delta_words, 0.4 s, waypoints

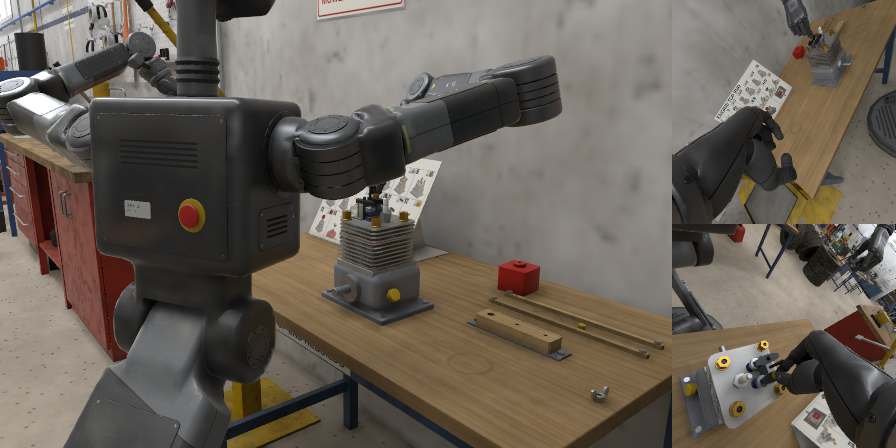R 84 222 1197, 0 100 1, -97 0 24, 0, tips 14 42 124, 17 51 126, 7 45 62, -10 43 56, -22 42 51. L -364 119 1394, 0 100 0, -100 0 -7, 12, tips 17 -28 106, 17 -67 108, 6 -43 74, -10 -40 66, -21 -39 59. Base. Camera 1233, 0 24 97, 100 1 0

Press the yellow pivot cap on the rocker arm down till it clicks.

R right 1 up 7 tipnear 1 open 4t500489500i498514501m500499511r500498505l501498505 L right 1 down 1 away 3 tipaway 0 open 1t500500500i500501500m500500500r500500499l500500500 B500500500
